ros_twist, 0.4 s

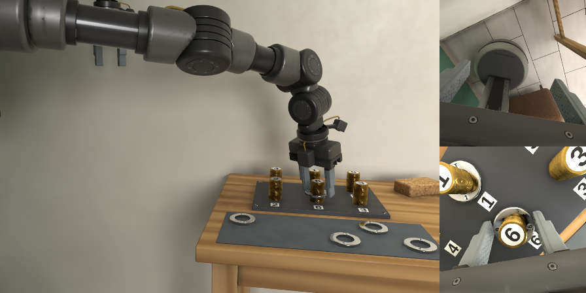R 691 -535 39, 26 -1 -97, -5 -100 0, 54. L 457 -15 330, 0 0 -100, 0 -100 0, 110. Camera -87 -970 319, 70 69 -21, 70 -71 1

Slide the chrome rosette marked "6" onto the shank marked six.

right_twist: {linear: {x: 0.001, y: 0.000, z: -0.025}, angular: {x: 0.00, y: 0.00, z: 0.00}}
right_gripper: {position: 0.043}
left_twist: {linear: {x: 0.000, y: 0.000, z: 0.000}, angular: {x: 0.00, y: 0.00, z: 0.00}}
left_gripper: {position: 0.110}
